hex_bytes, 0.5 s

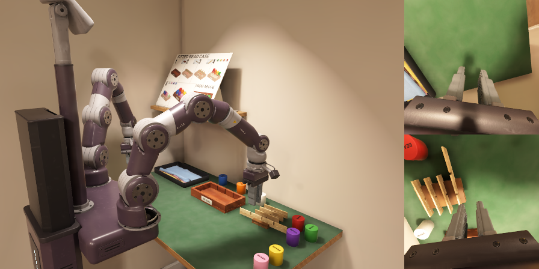R 192 503 1010, -1 100 0, -71 0 -70, 21. L -348 511 1410, 4 100 0, -99 4 -16, 27. Base. Camera 613, 0 24 97, 100 0 0

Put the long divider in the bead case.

7FC8017FE800800800C6D78391E7FD800800800B5C8C26F4800
